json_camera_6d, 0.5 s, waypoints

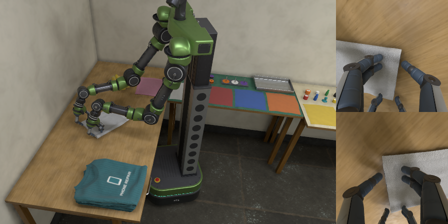R -591 69 1903, 12 71 69, 70 -55 45, 41, tips 0 -29 145, 12 28 147, -12 28 147. L -487 140 1827, 1 64 77, -71 54 -44, 40, tips 0 29 146, 12 -28 147, -12 -28 147. Base. Camera 2113, 5 -76 -65
{"right": {"position": [-0.591, 0.069, 1.903], "rotation": [-0.706, -0.429, 0.564, 0.699, -0.553, 0.453], "gripper": 0.041, "thumb": [0.000, -0.029, 0.145], "index": [0.012, 0.028, 0.147], "middle": [-0.012, 0.028, 0.147]}, "left": {"position": [-0.487, 0.140, 1.827], "rotation": [0.699, 0.542, -0.466, -0.715, 0.541, -0.443], "gripper": 0.040, "thumb": [0.000, 0.029, 0.146], "index": [0.012, -0.028, 0.147], "middle": [-0.012, -0.028, 0.147]}, "base": [0.000, 0.000, 0.000]}

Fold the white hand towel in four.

{"right": {"position": [-0.591, 0.081, 1.914], "rotation": [-0.709, -0.433, 0.557, 0.696, -0.557, 0.453], "gripper": 0.040, "thumb": [0.000, -0.029, 0.145], "index": [0.012, 0.029, 0.147], "middle": [-0.012, 0.029, 0.147]}, "left": {"position": [-0.488, 0.152, 1.838], "rotation": [0.702, 0.538, -0.466, -0.712, 0.545, -0.444], "gripper": 0.040, "thumb": [0.000, 0.030, 0.146], "index": [0.012, -0.028, 0.147], "middle": [-0.012, -0.029, 0.147]}, "base": [0.000, 0.000, 0.000]}
